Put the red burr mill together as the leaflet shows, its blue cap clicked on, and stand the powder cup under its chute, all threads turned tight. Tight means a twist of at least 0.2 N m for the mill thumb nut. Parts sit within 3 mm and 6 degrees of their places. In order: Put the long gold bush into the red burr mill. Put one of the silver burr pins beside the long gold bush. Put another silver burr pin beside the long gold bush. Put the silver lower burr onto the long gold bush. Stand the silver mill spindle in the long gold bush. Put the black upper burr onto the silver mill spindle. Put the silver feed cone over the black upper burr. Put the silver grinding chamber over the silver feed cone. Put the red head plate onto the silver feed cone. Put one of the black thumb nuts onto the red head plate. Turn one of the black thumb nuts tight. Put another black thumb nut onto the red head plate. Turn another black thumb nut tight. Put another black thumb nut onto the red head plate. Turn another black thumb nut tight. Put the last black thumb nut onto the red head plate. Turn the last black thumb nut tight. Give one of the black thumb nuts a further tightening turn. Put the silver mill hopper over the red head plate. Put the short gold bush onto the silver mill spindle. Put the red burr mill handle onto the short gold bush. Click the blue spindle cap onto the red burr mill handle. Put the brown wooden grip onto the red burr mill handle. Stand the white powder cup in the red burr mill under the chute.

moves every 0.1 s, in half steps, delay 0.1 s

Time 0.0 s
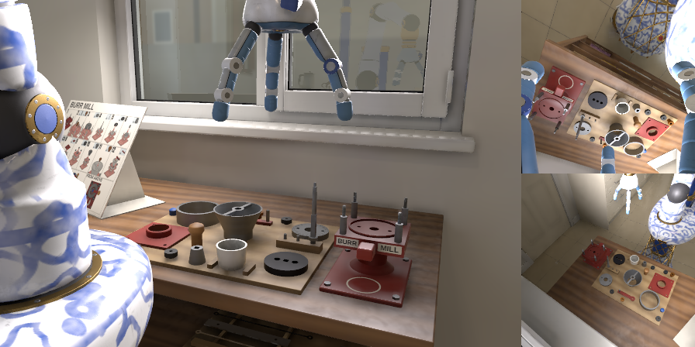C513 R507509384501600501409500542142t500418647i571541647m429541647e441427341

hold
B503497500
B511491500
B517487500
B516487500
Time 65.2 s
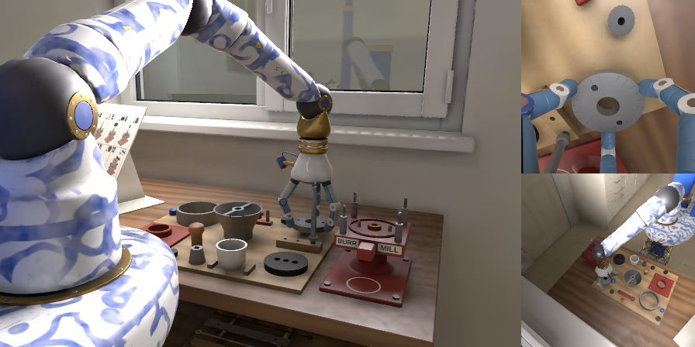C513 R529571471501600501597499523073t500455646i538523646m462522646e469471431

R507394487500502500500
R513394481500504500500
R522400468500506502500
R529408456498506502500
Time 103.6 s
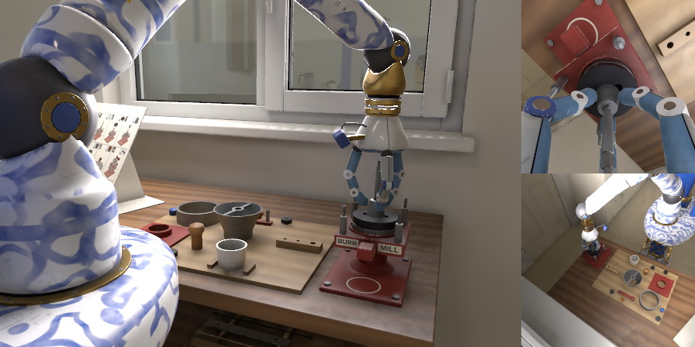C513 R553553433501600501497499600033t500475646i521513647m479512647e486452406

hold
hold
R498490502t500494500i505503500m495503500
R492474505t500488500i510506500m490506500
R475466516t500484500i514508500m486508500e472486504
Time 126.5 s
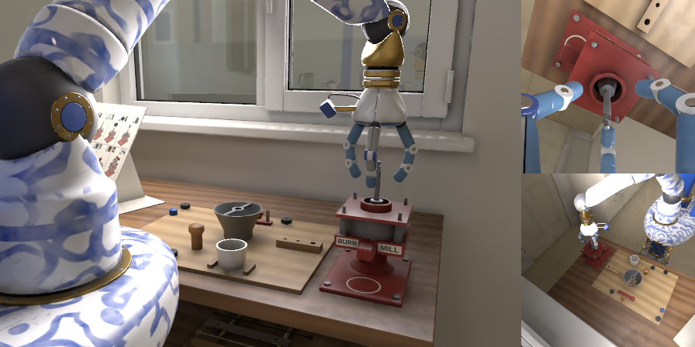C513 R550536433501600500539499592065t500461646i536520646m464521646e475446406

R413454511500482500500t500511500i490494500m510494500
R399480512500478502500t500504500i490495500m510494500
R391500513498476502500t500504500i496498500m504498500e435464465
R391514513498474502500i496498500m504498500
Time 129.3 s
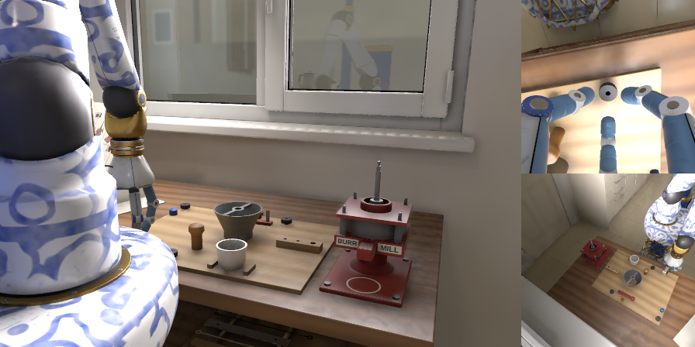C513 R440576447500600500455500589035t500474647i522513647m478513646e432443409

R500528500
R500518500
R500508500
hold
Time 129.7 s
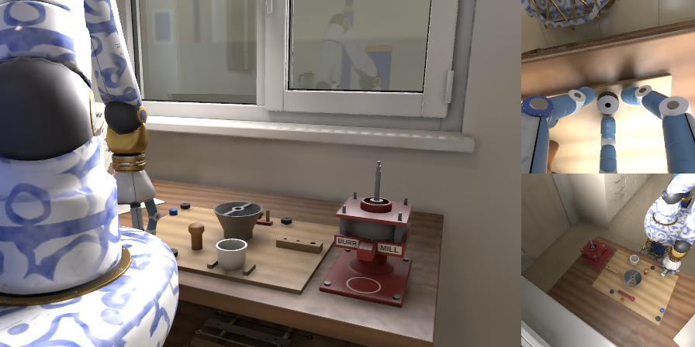C513 R440581447500600501455500589035t500474647i522513647m478513646e433445412

hold
Rt500503500i497498500m502499500
Rt500508500i493496500m507496500
Rt500512500i489494500m510494500
Rt500511500i493496500m510494500
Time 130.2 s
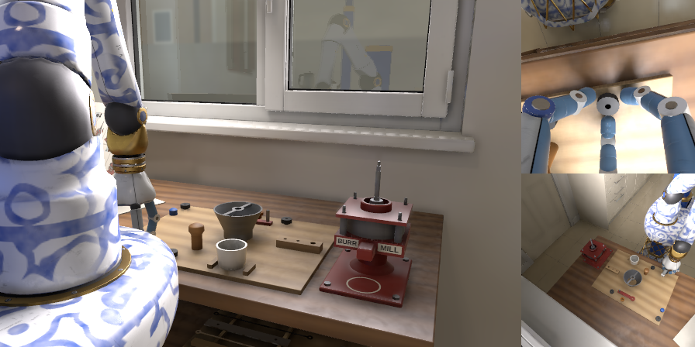C513 R440581447500600501455499589026t500479647i518510647m481511646e433445412

Rt500501500i499499500m501500500
Rt500506496i490494494m509495495
Rt500513492i482489488m517490489
Rt500518490i477487484m522487485
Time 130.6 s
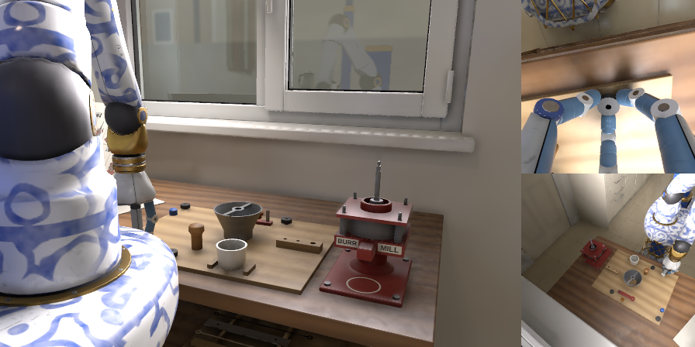C513 R440581447500600501455499589019t500483647i515508647m484509647e433445412

hold
Ri478488486
hold
hold
R512484499
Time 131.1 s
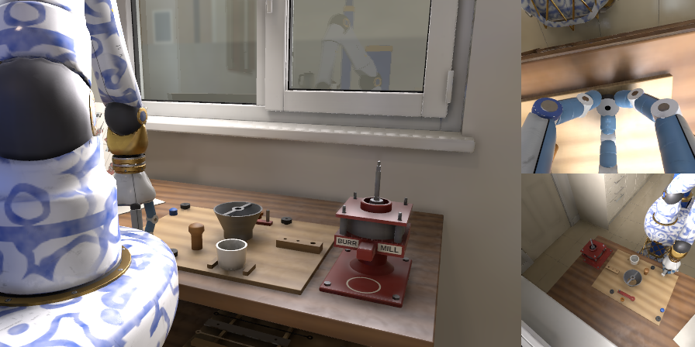C513 R440581447500600501455499589018t500483646i514508646m485509646e433445412

R528464498
R552450496500496500500
R572442494500490500500
R584440495500484500500
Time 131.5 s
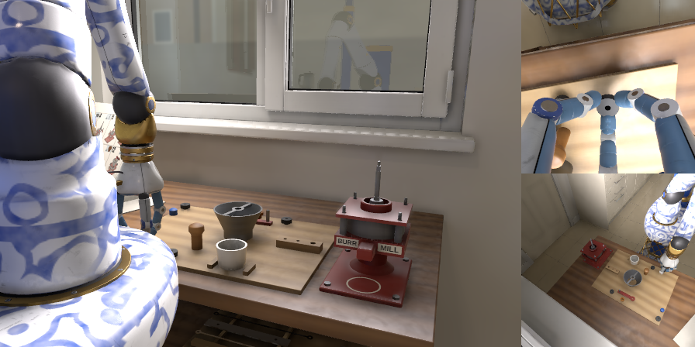C513 R448573446500600501453499588018t500483646i514508646m485509646e439439405

R590440495500480500500e537474461
R592442495500474498500
R592444495500470498500
R594446497498466498500
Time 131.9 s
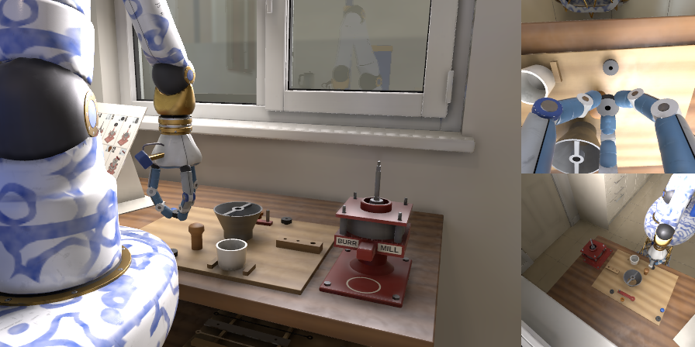C513 R468560445500600502439499579018t500483646i514508646m485509646e447434396

R594446497498466498500
R596448494500466500500
R596450494500466500500
R596450494500466498500
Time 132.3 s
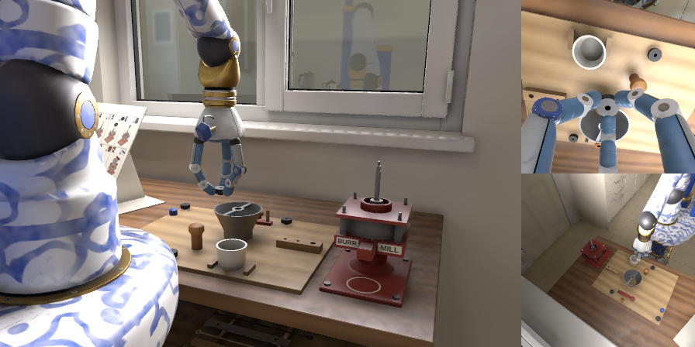C513 R489548443500600501421499561018t500483646i514508646m485509646e455432392

R596452494500468498500
R598454494500468498500
R598456496500466498500
R598460496500466500500
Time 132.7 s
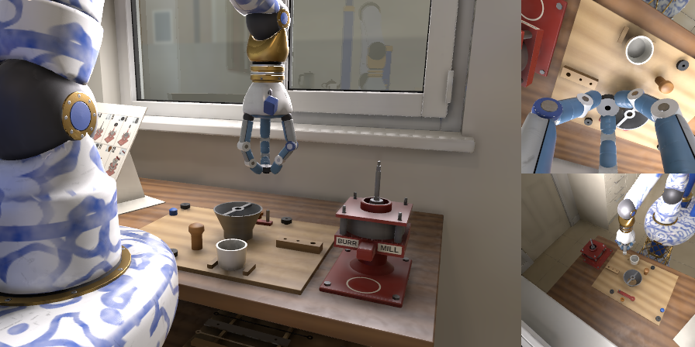C513 R510537442501600501408500539018t500483646i514508646m485509646e462434392

R602462494500466500500e540520519
R604464494500466498500
R602468494500466498500
R604474494500466498500
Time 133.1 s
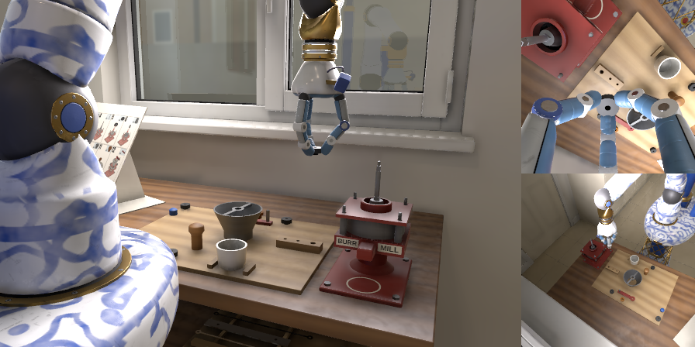C513 R532529441500600500401500515018t500483646i514508646m485509646e472439396

R608480493500468498500
R606494494502472500500
R604510494502474500500
R592534495502480498500
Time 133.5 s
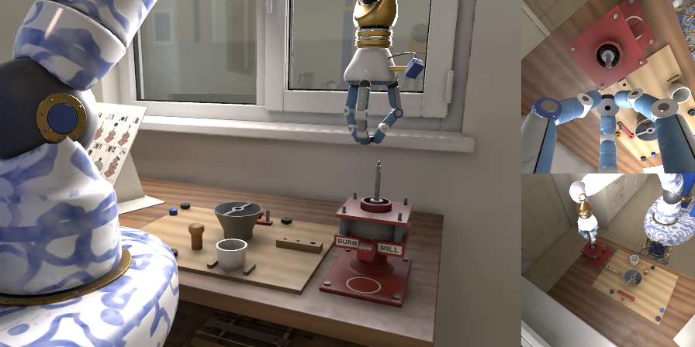C513 R555526439500600500400500491018t500483646i514508646m485509646e489449399

R570556498500488498500
R542576501500492498500
R520586500502496498500
R506576500e509520513
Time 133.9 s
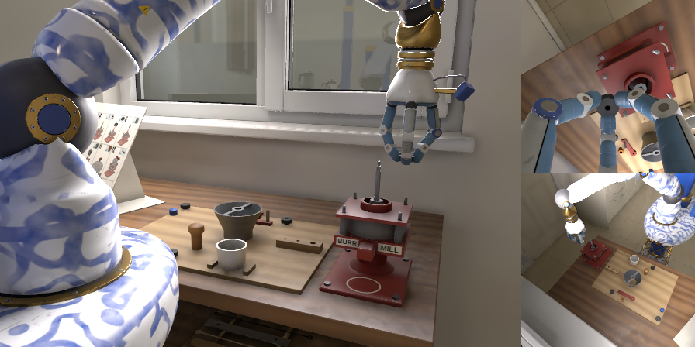C513 R568539438500600499402500482018t500483646i514508646m485509646e499460402

R500554502
R498528502
R498510500
hold
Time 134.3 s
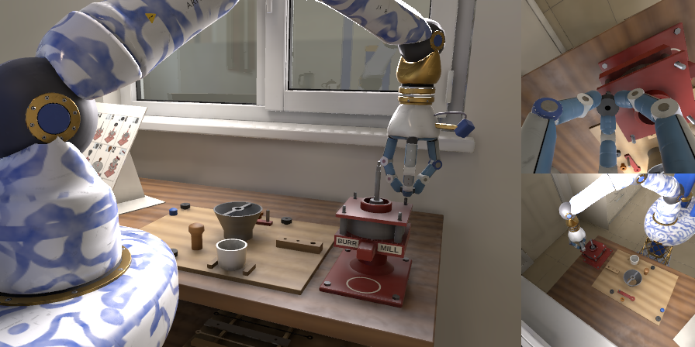C513 R569548439501600500402501482018t500483646i514508646m485509646e499462403

Rt500518490i479488487m521487486
hold
R500502500
R498504500
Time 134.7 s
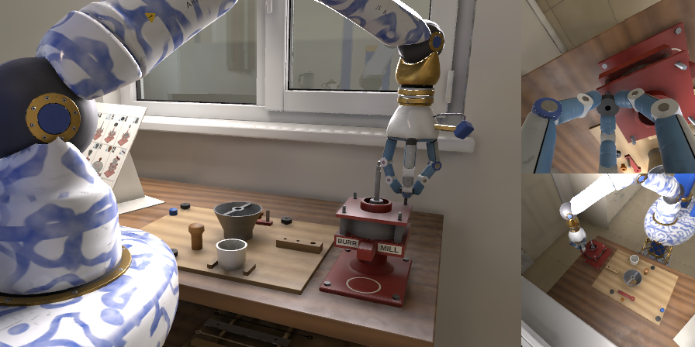C513 R568549439501600500402501482018t500483646i514508646m485509646e499462403

R498508500
R500508500
R500508500
R500510500
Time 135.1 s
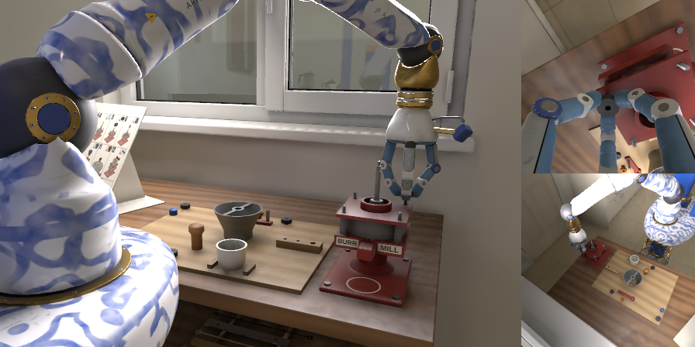C513 R568550439501600500402501482018t500483646i514508646m485509646e499462404

R500510500
R500508500
R500504500
hold
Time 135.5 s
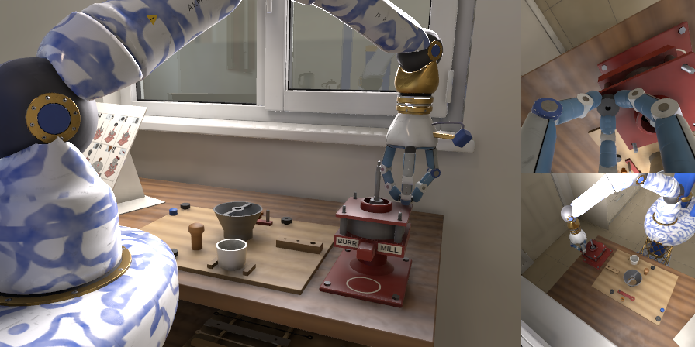C513 R568552439501600500402501482018t500483646i514508646m485509646e500463404

hold
R500502500500550500500
R500502500500600500500
R500500500500620500500
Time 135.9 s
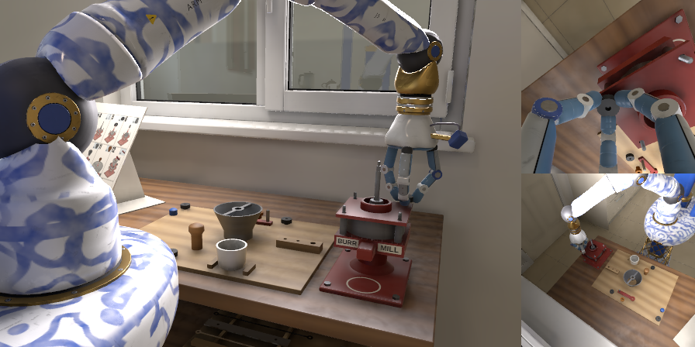C513 R568552439501600500402501517018t500483646i515508646m485509646e499463405

R500500500500620500500e484510527
R500502502500622500500
R500502502498622500500
R500500500500620500500
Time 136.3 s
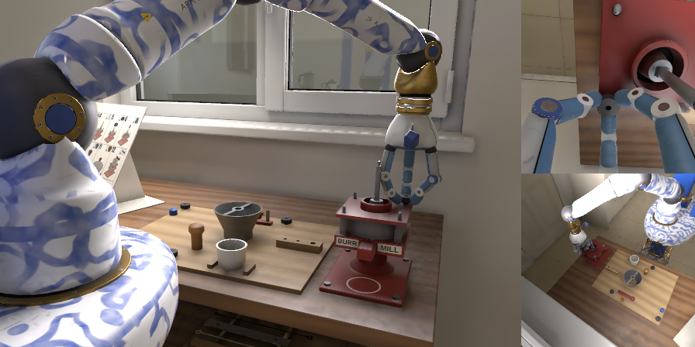C513 R568552439501600500453500588018t500483646i515508646m486509646e496465411

R500500500500620500500
R500502500500618500500t500517491i478489487m519486487e490516523
R500502500500618500500
R500500500500620500500
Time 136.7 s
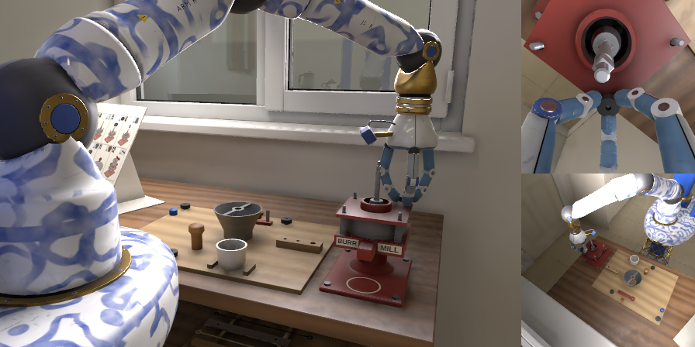C513 R568552439501600500539499592018t500483646i515508646m485509646e493468415

R500502500500620502500
R500502500500618500500e490520523
R500500500500620500500
R500500500500620500500
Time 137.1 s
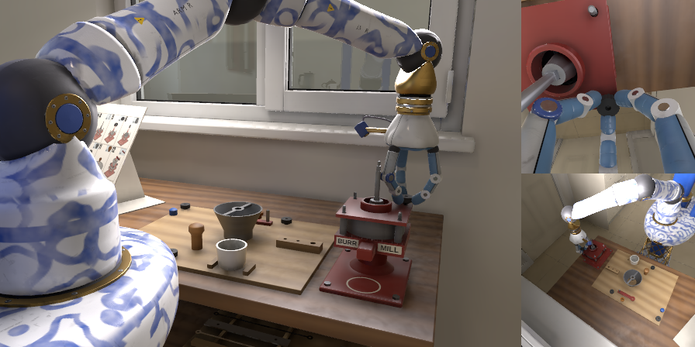C513 R568552439501600500596499527018t500483646i515508646m485509646e491471419

R502502500500620500500
R500502500500620500500e491520519
R500500500500618500500
R500500500500620500500
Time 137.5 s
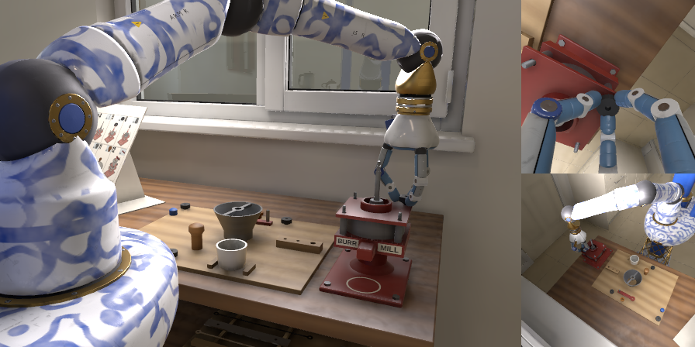C513 R568552439501600501582500442018t500483646i515508646m485509646e489475422

R500502500500622500500
R500502500498618500500e493522517
R500500500498620500500
R500500500500620500500
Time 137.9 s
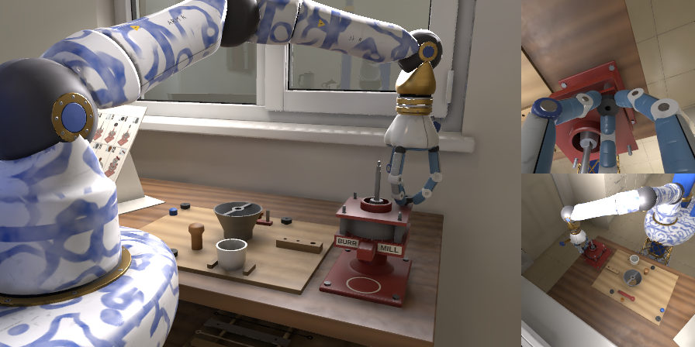C513 R568552439501600500505500400018t500483646i515508646m485509646e488479425

R500502500500620500500t500513494i483491491m516489491e495520510
R500502500500620500500t500505498i494497497m506496497
R500500500500612500500t500499500i501500500m499500500
R500500500498570504500t500499500i501501500m499500500
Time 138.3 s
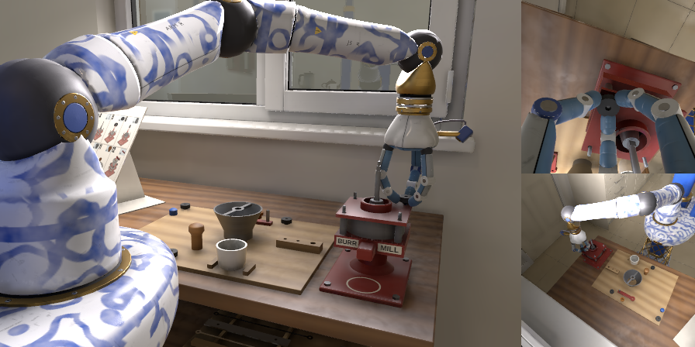C513 R568552439501600501427501432020t500482646i516509647m484510646e487482427

R500500500497518508500t500498500i501501500m498500500
R502500500497456510500t500498500i501502500m498501500e521510488
R500500500501410508500t500495500i504503500m495502500
R500500500504392506500t500495500i505503500
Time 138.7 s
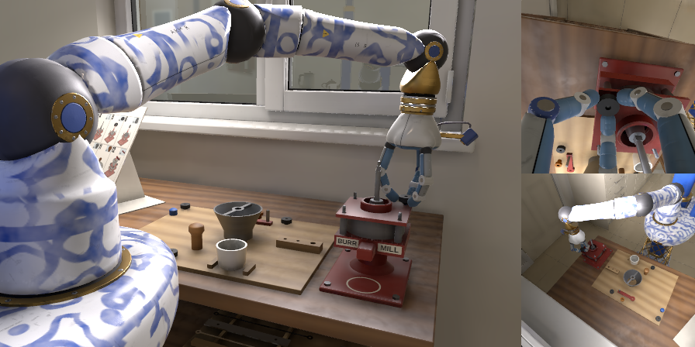C513 R568553439495600498454496411028t500478646i519511647m481511646e491484425

R500498500506386506500i504502500m497502500e507490489
R500498500508388503500i502501500
R500500500508386503500
R500500498508386503500e503490492
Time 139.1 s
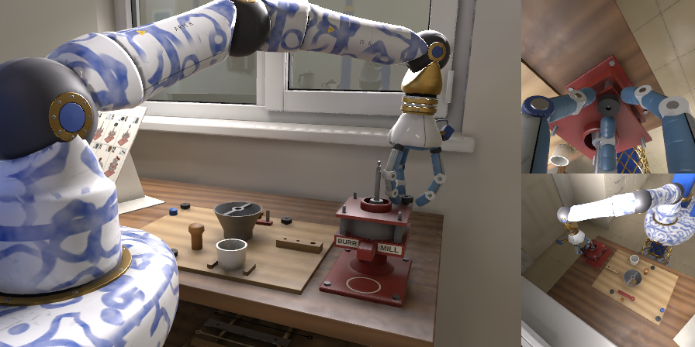C513 R568552439494600498536500407034t500475646i522512647m479512646e493481423

R502498498508386503500
R500500500506388504500
R500500500508388501500
R500498500508388501500
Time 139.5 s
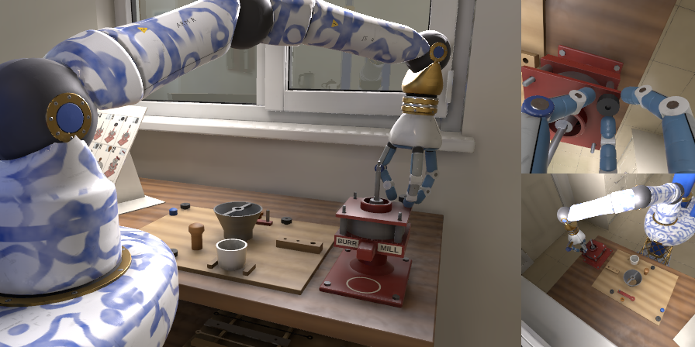C513 R568553439494600498589504455034t500475646i522512647m479512646e494478421

R500498500508386503500e505488490
R500498500506388504500
R500500500506386504500
R500500500508388503500
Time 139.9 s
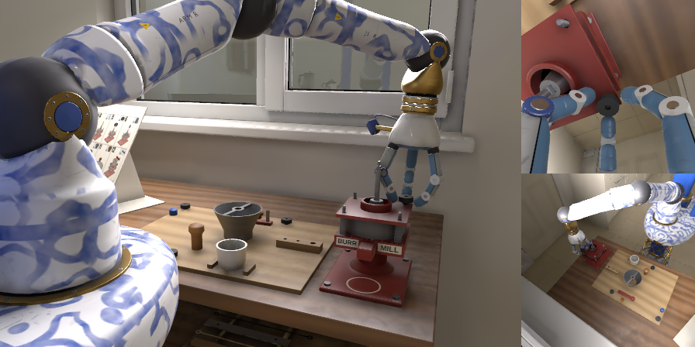C513 R568552439494600497592506538034t500475646i522512647m479512646e495475418

R500500500508388503500
R500500500506386504500e503492488
R500498500506388502500
R500498500508388503500
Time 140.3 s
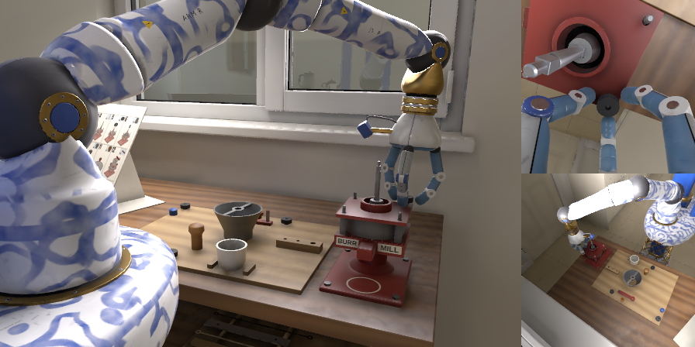C513 R568552439495600498523504597034t500475646i522512647m479512646e497472415

R500500498508388503500
R500500500508388503500
R498500500506386504500e507494487
R500500500506388502500
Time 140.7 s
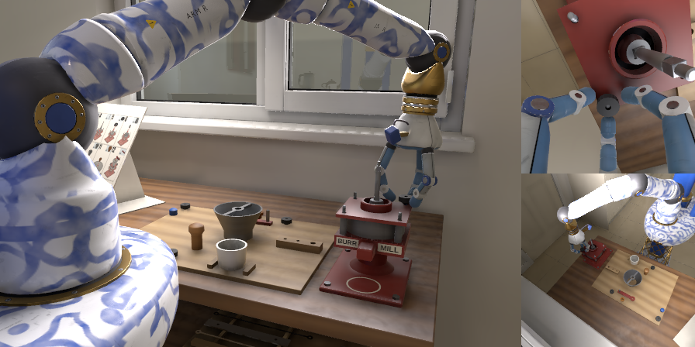C513 R568553439494600497442499581034t500475646i522512647m479512646e499470411

R500498500508386501500
R500498500508388499500
R498500500508394495500t500502500i497498500m502499500
R498500500506432494500t500504500i495497500m504498500
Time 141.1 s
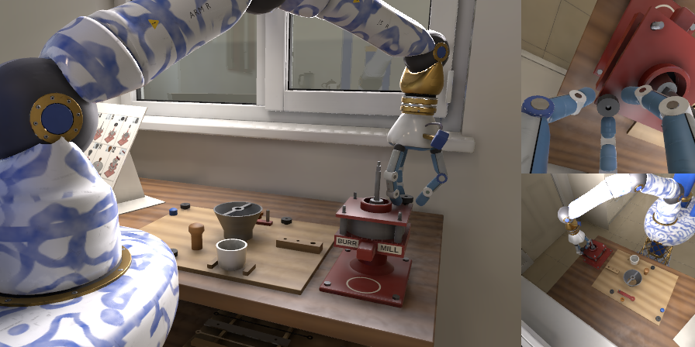C513 R568553439497600498403497523033t500476646i521512647m479512646e500466407

R498500498505476492500t500504500
Rt500504500i495497499m504498500
Rt500504500m504497500
Rt500504498i494497497m505497497
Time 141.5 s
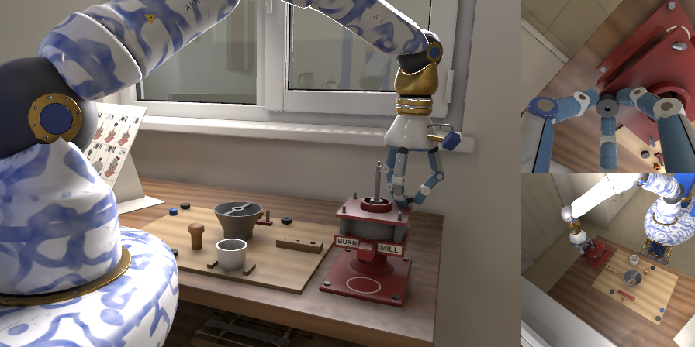C513 R568553439501600500401501513023t500481647i517509647m483510647e499463406

Rt500510496i486492493m513492493
R500500500500508500500t500514493i480488488m519489489e495502508
R500500500500550500500t500514493e489506517
R500498502500594500500
R500498500500614500500i481491489m516489490
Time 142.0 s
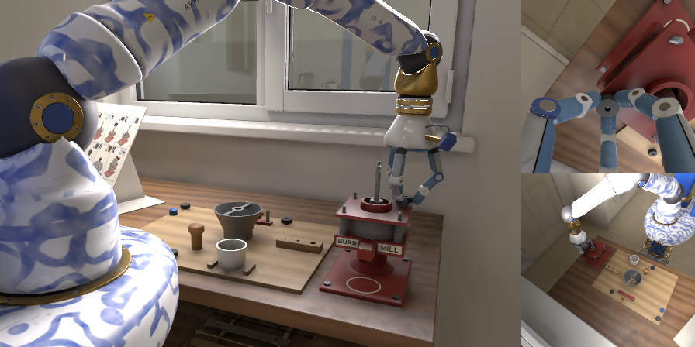C513 R568553439501600501407501537019t500482646i516507646m486510645e497464409

R500498500500620500500t500512494m514489491
R500498500498620500500i481493489
R500498500498618500500e488514525
R500498500500620500500
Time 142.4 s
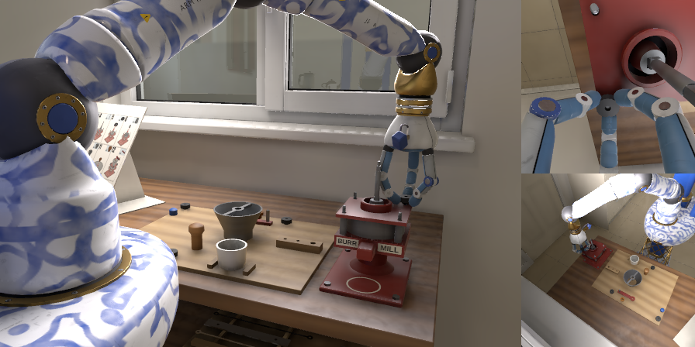C513 R568553439501600500470500595019t500482646i516507646m486510645e494467413

R500498500500622500500
R500498500500620500500e490516521
R500498498500618500500
R500498498500620500500
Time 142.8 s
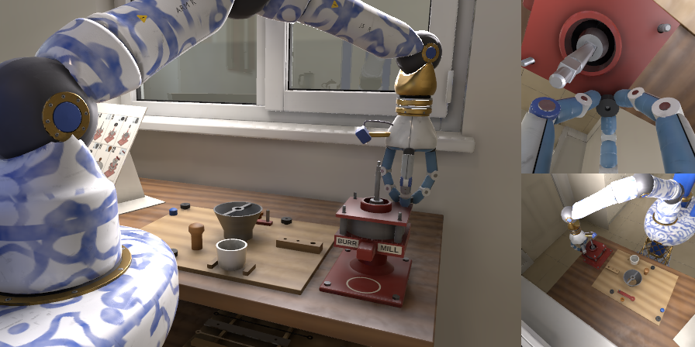C513 R568553439501600500556499583019t500482646i515507645m485509645e492470417

R500498500500620500500t500513493i480492489m515489490e489518519
R500498500500620500500
R500498500500620500500
R500498500500618500500t500514494m516488490
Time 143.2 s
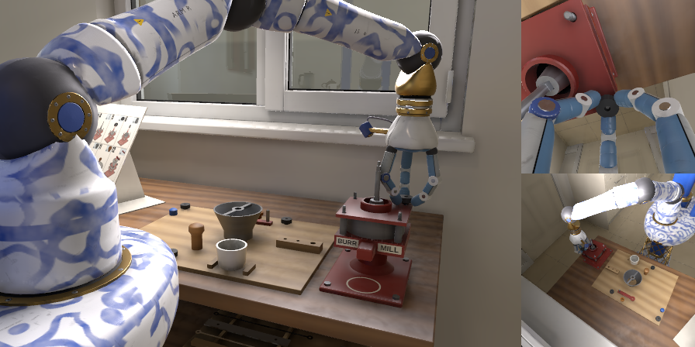C513 R568553439501600500600499507019t500482645i515508645m485509645e490473421

R500498500500618500500t500514493i480491488m517488489e489520517
R500498500500620500500t500515493m518488489
R498498500500618500500
R498498500500620500500t500514493
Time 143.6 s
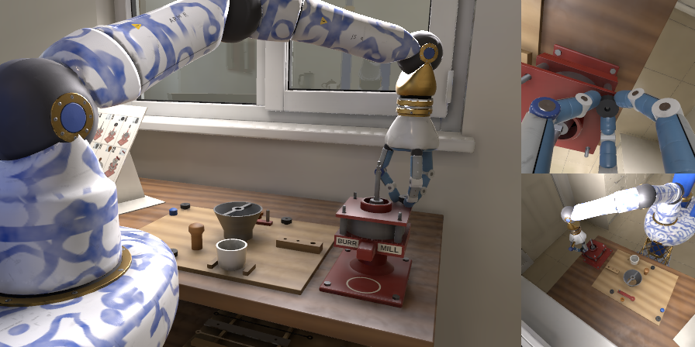C513 R568553439500600500568500427019t500482645i515508645m485509645e489477424

R500498500500620500500i480491489m517489490e493520515
R500498500498622500500
R500498500498618500500
R500498500500620500500
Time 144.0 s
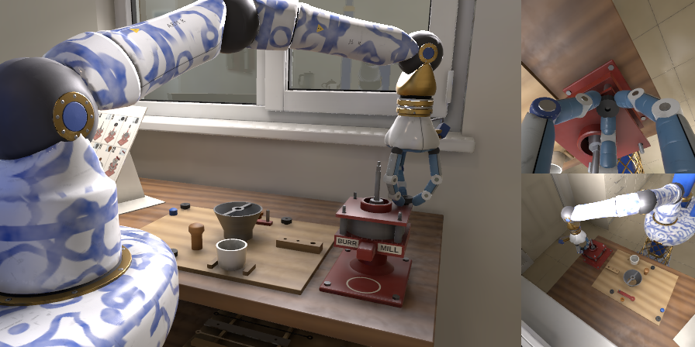C513 R568553439500600500486500401019t500483645i515508646m485509646e488481427

R500498500500620498500t500509496i485493493m512491493e493518511
R498498500500622498500t500503499i495498498m504497498
R500498500500612500500t500499500i501500500m499500500
R500498500498570504500t500499500i501501500m499501500
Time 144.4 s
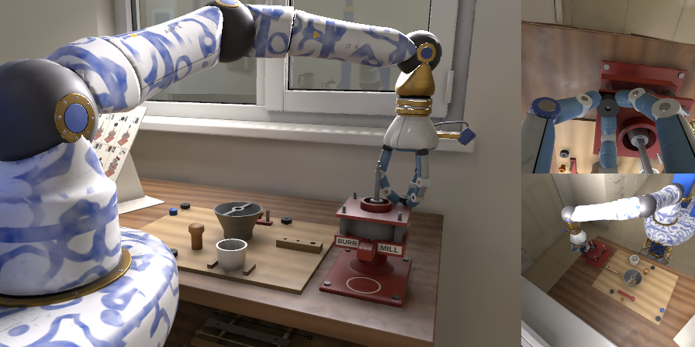C513 R568553439501600500410501457021t500482646i516508646m484510646e487484428

R500498500497518508500t500498500m498500500
R502498500499454510500t500498500i501502500m498501500e523510488
R502498500501404510500t500497499i502502499m497501500
R500500500505384508500
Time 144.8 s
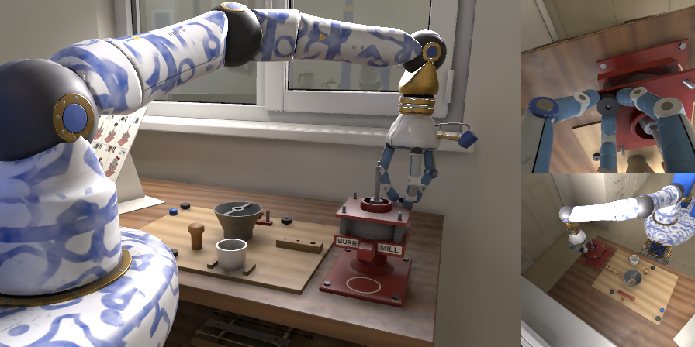C513 R568553439495600498423495437026t500479646i518510646m482511646e491486426

R500500500506380504500t500498500i503501500m498501500
R500498500508382503500t500498501i502501500m498501500e502488494
R500498500508382503500i502501500
R500500500508380503500i502501501m498501501
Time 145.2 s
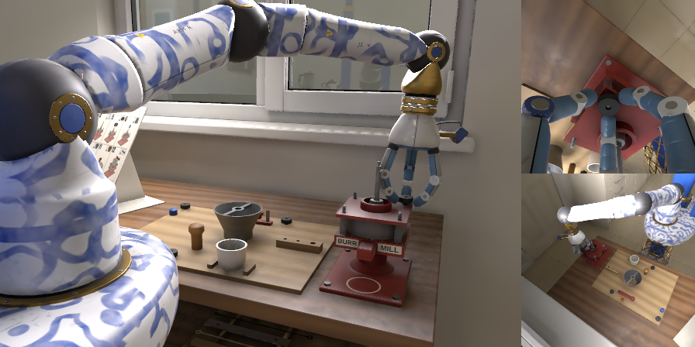C513 R568553439494600498502498400031t500476646i520511646m480512646e492483424

R500500498508382503500t500499501
R500500498508382503500e503488492
R500500500508382503500t500499500
R498500500508380503500
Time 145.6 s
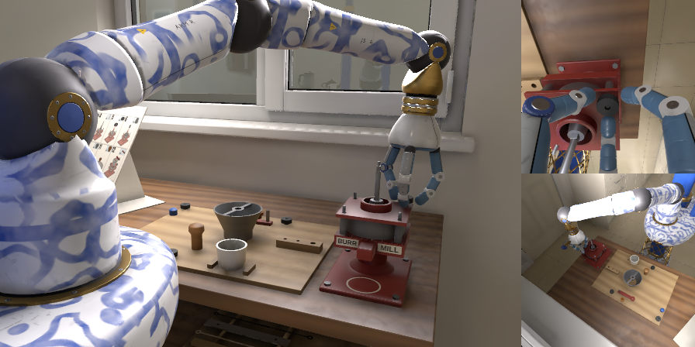C513 R568553439494600498571503430034t500475647i522512647m478513647e493479422

R500498500508380503500
R500498500508382503500e505488490
R500500500508382503500
R500500500508382503500
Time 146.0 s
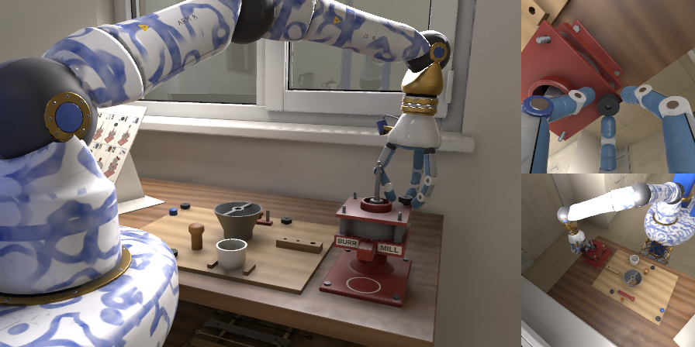C513 R568553439494600498599506511034t500475646i522512647m478513647e494476419

R500498500508380503500
R500498500508382503500
R500498500508382501500e507488487
R500500500508380501500
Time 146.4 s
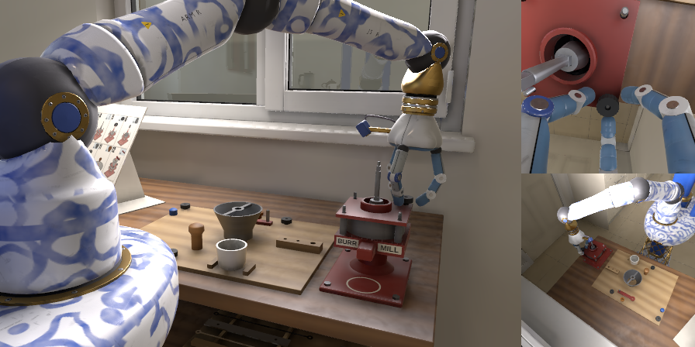C513 R568553439494600498553505585034t500475646i522512647m478513647e496473416

R498500500506380504500
R500500500506380504500
R502498500508382503500e509492485
R500498500508382503500
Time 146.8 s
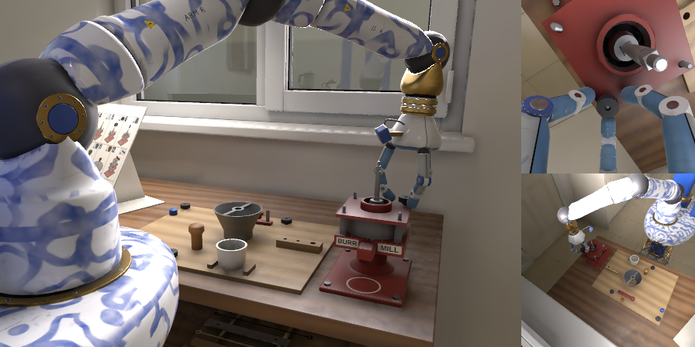C513 R568553439494600497467501594034t500475646i522512647m478513647e498471412

R498500500508382503500
R500500498508382499500
R500498500508390495500t500502500i497498500m503498500
R498500500505432492500t500505500i495497500m505497500e487476493
